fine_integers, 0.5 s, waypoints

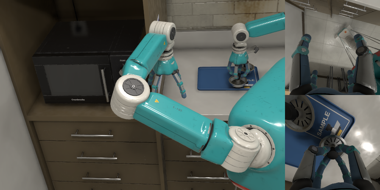R 412 -420 70, 0 -1 -100, -25 97 -1, 21, tips 0 -17 122, 17 0 121, 0 17 122, -17 0 121. L 403 109 304, 0 0 -100, 0 -100 0, 126, tips 0 73 123, 73 0 123, 0 -73 123, -73 0 123. Base. Camera -323 985 1073, 57 -59 -57, -76 -64 -9
41160,-41991,7040,-3971,31145,-215,2059,0,-1667,12165,1728,0,12124,0,1732,12165,-1676,0,12125,40273,10923,30376,-31415,-1,-21,12610,0,7273,12312,7279,0,12309,0,-7278,12309,-7280,0,12308,0,0,0

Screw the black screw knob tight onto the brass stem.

41069,-41990,6021,13956,28082,-180,594,0,428,10862,-1277,0,10125,0,-1268,10165,1221,0,10125,40411,10838,30432,-31410,3,-6,12610,0,7273,12312,7279,0,12309,0,-7278,12309,-7280,0,12308,15,6,-9
